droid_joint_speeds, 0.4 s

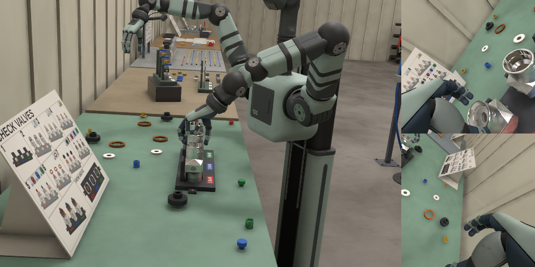R joints 168 23 -16 72 -30 -65 -28, 504 -350 318, 0 -1 -100, 83 56 0, 60, tips 13 3 105, 20 76 106, 5 75 106, -8 34 55. L joints 167 32 8 116 10 -19 -46, 491 229 134, 3 -1 -100, -86 51 -3, 49, tips 13 -7 105, 20 -70 105, 5 -69 105, -8 -34 55. Torso joints 621. Base. Camera 1030 1402 547, -41 -86 -29, -91 41 5

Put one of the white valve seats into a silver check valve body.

[0.00, 0.00, 0.00, 0.00, 0.00, 0.00, 0.00, 0.25, 0.000, 0.000, 0.000, 0.000, 0.000, 0.000, 0.000, 0.000, 0.000, 0.000, 0.000, 0.000, 0.09, 0.02, 0.09, -0.09, 0.12, -0.18, 0.02, 0.40, -0.001, -0.003, 0.000, 0.000, 0.000, 0.000, 0.000, 0.000, 0.000, 0.000, 0.000, 0.000, 0.000, 0.000, 0.000, 0.000]
